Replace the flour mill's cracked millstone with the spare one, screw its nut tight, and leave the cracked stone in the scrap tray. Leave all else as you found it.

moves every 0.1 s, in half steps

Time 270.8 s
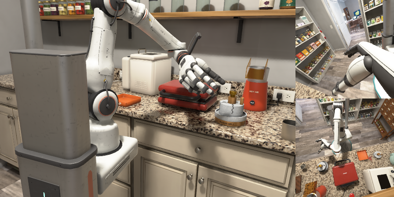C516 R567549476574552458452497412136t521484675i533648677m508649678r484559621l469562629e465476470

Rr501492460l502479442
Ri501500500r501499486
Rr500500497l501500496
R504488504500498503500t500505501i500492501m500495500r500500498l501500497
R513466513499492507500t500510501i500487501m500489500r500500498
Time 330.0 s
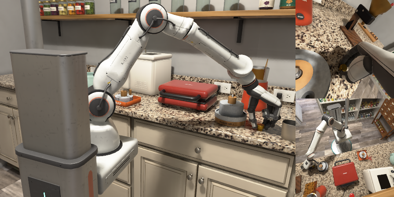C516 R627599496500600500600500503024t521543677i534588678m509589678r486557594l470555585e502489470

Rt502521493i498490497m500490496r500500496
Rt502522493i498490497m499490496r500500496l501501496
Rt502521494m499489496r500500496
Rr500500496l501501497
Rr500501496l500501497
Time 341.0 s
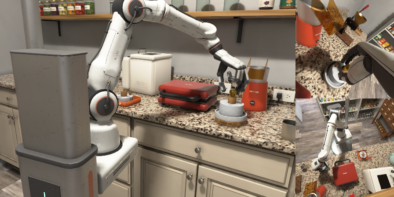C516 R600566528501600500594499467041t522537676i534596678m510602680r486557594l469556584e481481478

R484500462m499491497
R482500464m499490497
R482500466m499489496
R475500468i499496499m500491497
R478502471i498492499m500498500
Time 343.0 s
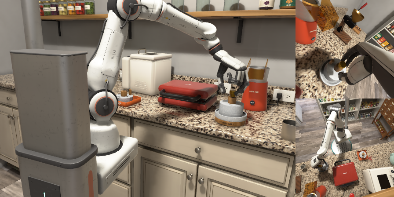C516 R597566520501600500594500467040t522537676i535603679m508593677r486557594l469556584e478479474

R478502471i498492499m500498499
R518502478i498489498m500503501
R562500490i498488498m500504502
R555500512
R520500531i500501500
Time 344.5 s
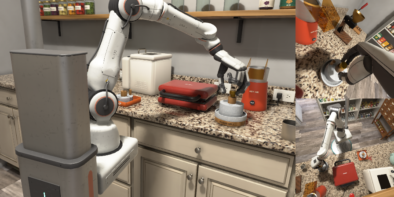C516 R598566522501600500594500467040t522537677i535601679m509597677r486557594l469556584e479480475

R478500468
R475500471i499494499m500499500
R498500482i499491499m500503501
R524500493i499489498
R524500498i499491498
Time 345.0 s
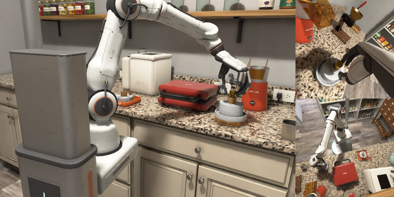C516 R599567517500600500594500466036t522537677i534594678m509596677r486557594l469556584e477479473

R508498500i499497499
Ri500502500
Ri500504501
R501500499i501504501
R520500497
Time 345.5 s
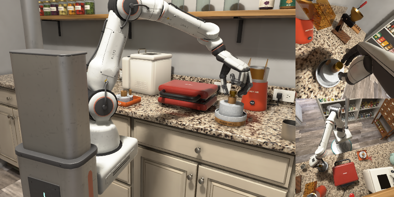C516 R600567517500600500594500466037t522537677i534596678m509596677r486557594l469556584e478479473

R534498497
R523498514
R508498532
R512498539
R518498539t507507499
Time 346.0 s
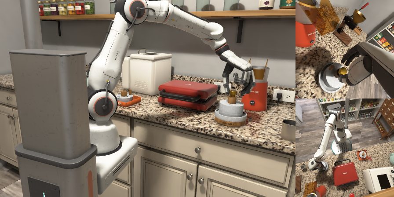C516 R605567523499600500594501466045t518529677i534596678m509596677r486557594l469556584e484482477

R488500544t507510499
R451500545t505510499
R456496516t501502500
R484496479t498498500
R491500463
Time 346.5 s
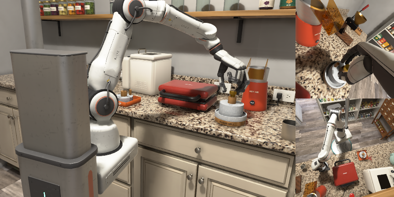C516 R600567527501600500594499466039t522538676i534596678m510601679r486557594l469556584e482481478

R484500462m499494499
R482500464m499492498
R485500466m499491498
R478500468
R478500471i498494499m500499500
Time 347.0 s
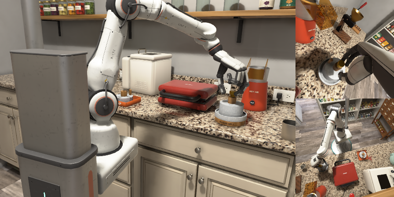C516 R597566519501600500594500466039t522537676i535603679m509593677r486557594l469556584e477479473

R517500480i498491499m500503501
R559500493i498490499
R551502513i500496499
R520500531i500501500
R511498538
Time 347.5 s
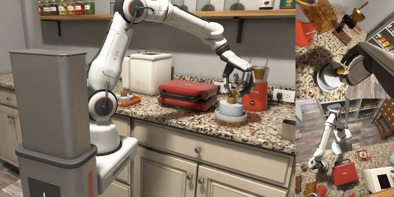C516 R604567520499600500594501466042t515532676i533594678m509596678r486557594l469556584e483481476

R516500538t508506500i500502500
R488498544t508509500
R451498545t505510499
R455496518t500503500
R483498480t498499500
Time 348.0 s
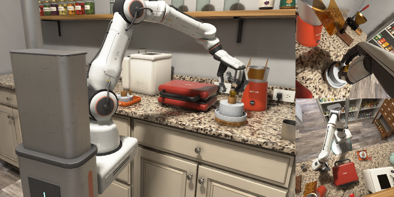C516 R600567529501600500594499466037t523539677i533595678m509601679r486557594l469556584e482482479

R491502463t497497500m500495498
R485500461m499494498
R484498462m499492497
R484498465m499491497
R477500466m500493498
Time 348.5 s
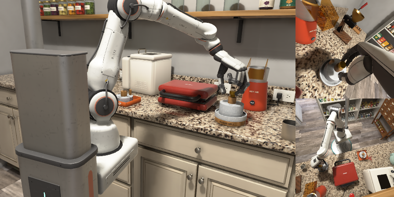C516 R598567520500600500594500467040t521537676i535602679m509594676r486557594l469556584e478479474

R478500471m500499500
R518500481i499491499m500503501
R559500493i499490499
R551502513
R520500531i500501500m500501501
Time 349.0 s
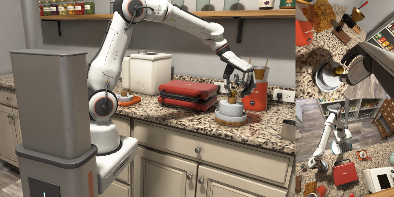C516 R604567519499600500594501466041t516532677i533593678m509596677r486557594l469556584e482481475

R512496537t504504500
R516498538t508507500i500503500
R487498543t508509499
R453500546t505510499
R456496516t500502500
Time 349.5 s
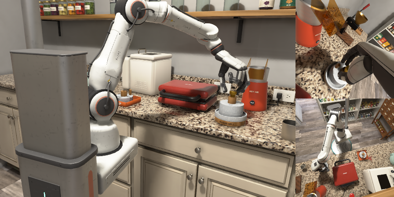C516 R600567530500600500594500466037t524539676i533596678m509599679r486557594l469556584e484482479

R483496480t498499500
R491500463m500495498
R485500461t498498500m499494498
R482500464t499499500m499492497
R488500469m499491497
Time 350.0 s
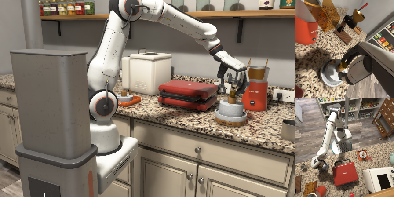C516 R598567522500600500594500467040t521537676i534600678m509597678r486557594l469556584e479480475

R504500487m500493498
R517500505i499494499m500498500
R516500510i499494499m500502501
Ri500498500m500503501
Ri500501500m500503501
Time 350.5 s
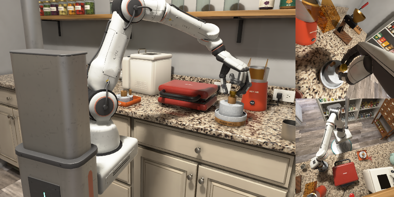C516 R601567522500600500594500466036t521537676i533595678m509595677r486557594l469556584e481481476

R499496499
Rt500502500i500498500m500498500
Rt500508500i500492500m500492500
Rt500512500i500489500m500488500
Rt500501500i501500500m501500500
Rt501508498i499498499m500497498r500500498l501500499
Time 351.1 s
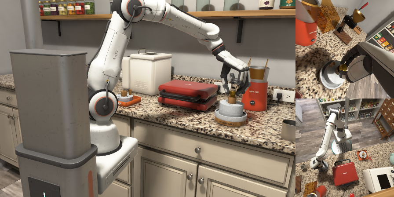C516 R601567522500600500594500466025t521543677i534589678m509590679r486557594l469556584e481481476

Rt502523492i498492497m499491495r500500496l501501496
Rt504536486i497483494m499483492r500500496
Rt503531488i498485495m499485493r500500496l501501496
Rt503525491i498487496m500486495r500500496l501501497
Rt502523493m500487496r500500496l501501497
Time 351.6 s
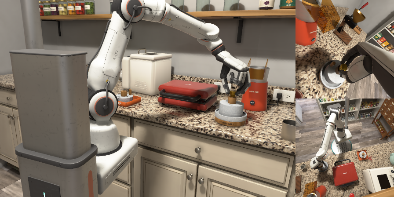C516 R601567523500600500594500466021t522547676i533589677m508590677r486557588l470557579e481481476

Rt502523492r500501496l500501497
Rt502524492r500501496l500500497
Ri499488497r500501496l500501497
R499498499500502500500r499501496l500501497
R499498499500508500500
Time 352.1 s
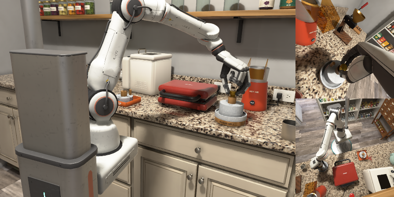C516 R601567522500600500594500465021t522546676i534588678m509589678r486558582l470559574e481481476

R499498499500514500500r499502498l500501498
R500498500500522500500
R499498499500526500500
R497498500500526500500t504527491i497489496m499486494r500502499
R499498499499526501500t505526491m499487494
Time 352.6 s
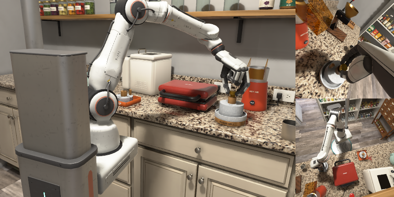C516 R601567523501600500585500448021t519546676i534587678m509590678r486560580l469560572e484482479

R499498499499524501500t505524492
R499498499500522500500t506528490i498488496m499485494
R497498497500520500500t507532488i498486495m499483493
R497496497500516500500t508536486i497484494m499482492
R499498499499510501500
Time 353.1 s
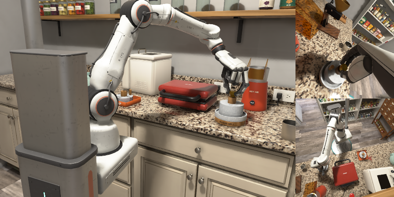C516 R601567523501600500575500433021t519546676i534587677m509589678r486561580l469560572e488485483

R499496499499506501500
R497496497500504500500
R497498497500504500500
R497496497501506501500
hold
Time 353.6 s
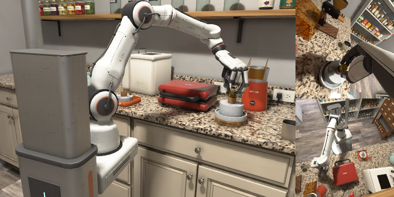C516 R601567523500600499572500430021t518546676i534587677m509590678r486561580l469560572e490486484

R497498497500504500500t510535486m499481492
R497498497500504500500
R497496497500506500500
hold
R497498497500504500500
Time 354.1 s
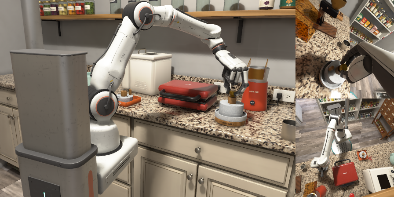C516 R601567523500600500569500428021t519546676i534587677m508589677r486561580l469560572e490486485

R497496497500506500500
R497496497500508500500
R497496497500510500500
R497496497500510500500
R497496497500510500500t511535486i497483494
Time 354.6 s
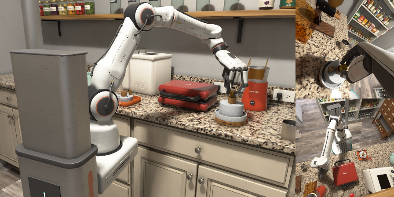C516 R601567523500600500565500424021t519546676i534587677m508589677r486561580l469560572e492487486

R497496497500508500500
R497496497500506500500
R499496499500506500500
R497498497500498500500
hold
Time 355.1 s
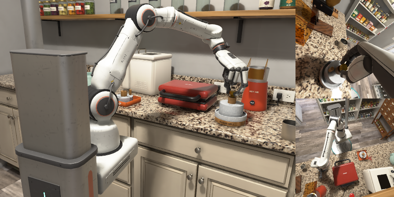C516 R601567523500600499563500422020t519546676i534587677m508589677r486561580l469560572e492488486

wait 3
Rt507522493i498490497m500489496
Rt501504499i500498499m500498499
R499498499500500500500t500499500i500501500m500501500
Rt500499500i500502500m500501500
R499498499500498500500t500499500m500502500
Rt501498500i500502500m500502500
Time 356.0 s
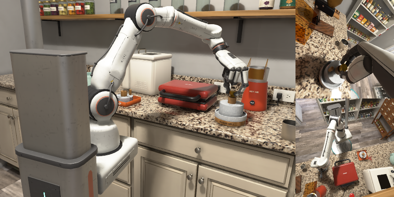C516 R601567523500600499564500423026t519543676i535590678m508591678r486561580l469560572e492488486

Rt501492500i499508500m500508500r500498503l501498503
R496494499t502485500i499513500m500512500r500496505l500498504
R496474499t501483500i500517500m500516500r500497509l501497508
R494450497501502499500t501485500i500515500m501514500r500499506l500499505
R486428492504506496500r500500504
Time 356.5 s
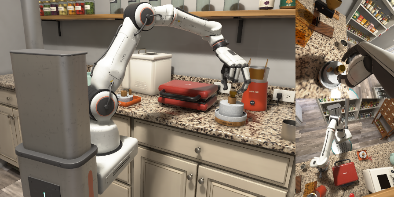C516 R601562523500600500564500423061t521525676i534608678m508609678r486557588l469557579e491487485

R470418485507508490500r500500503l500500502
R449430478512510481500r500500503l501500502
R432450470517514474500r500500503l501500502
R426466467517514474500r500500503l500500502
R427470469518514476500
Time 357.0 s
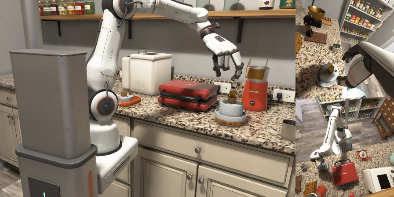C516 R588546517520597511555499417070t521521676i534612678m509612678r486557592l469557582e471477472

R434474470517512477500l500499502
R442476474514510480500r500500501l501499501
R457482481510508487500l501499501
R473488488504506493500
R489496495503504497500
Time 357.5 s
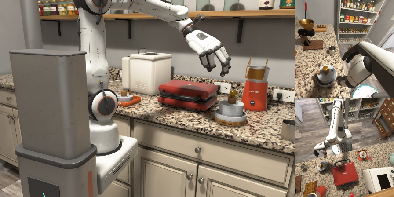C516 R576540512537591520548500412070t521521676i534612678m509612678r486557594l470555584e453475459

hold
R500500500499500501500
hold
hold
hold
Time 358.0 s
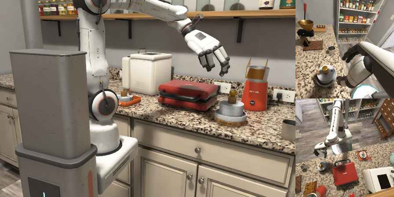C516 R575540512538590520547500412070t521521676i534612678m509612678r486557594l470555584e453475458

hold
hold
hold
hold
hold
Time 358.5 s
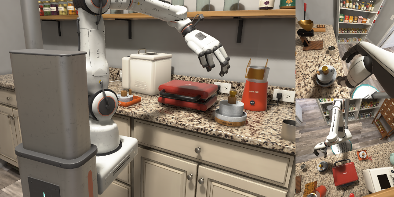C516 R575540512538590520547500412070t521521676i534612678m509612678r486557594l470555584e453475458

hold
hold
hold
hold
hold
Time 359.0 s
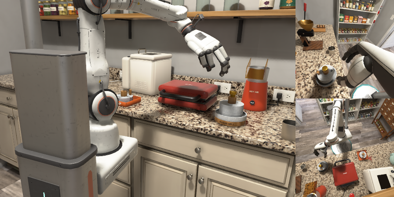C516 R575540512538590520547500412070t521521676i534612678m509612678r486557594l470555584e453475458

done
